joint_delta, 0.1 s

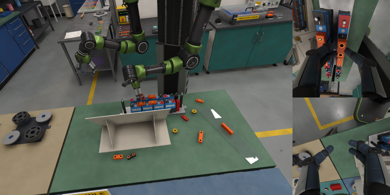R joints 33 -12 130 -24 -85 -146, 340 -440 264, 0 0 -100, -31 95 0, 38, tips 0 -28 146, 12 26 147, -12 26 146. L joints -47 7 88 39 -110 90, 294 -96 143, -8 16 -98, -87 -50 -1, 15, tips 0 16 144, 12 -16 146, -12 -16 146. Torso joints 813. Base. Camera 973 317 859, -64 -35 -69, -42 91 -7

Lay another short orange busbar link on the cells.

R500500500500500500499t500500500i500500500m500500500 L496500491490511496486t500487494i500512496m500512495 B500500500
